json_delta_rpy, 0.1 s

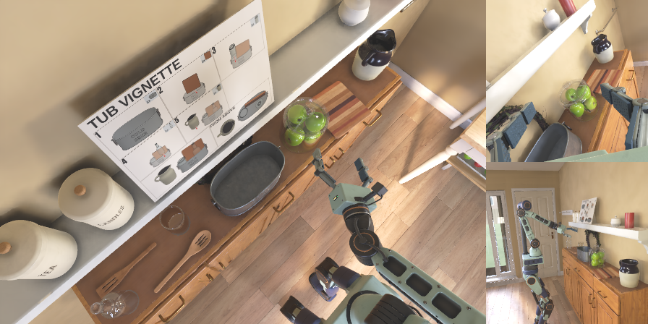R 429 -217 347, 70 -63 -34, -72 -63 -30, 128. Base. Camera 384 212 1154, 26 -25 -93, -70 -72 0

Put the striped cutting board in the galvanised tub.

{"arm": {"position": {"x": 2.2, "y": -10.2, "z": -7.0}, "rotation": {"roll": 4.1, "pitch": -1.8, "yaw": -3.8}, "grip": 0.82}}
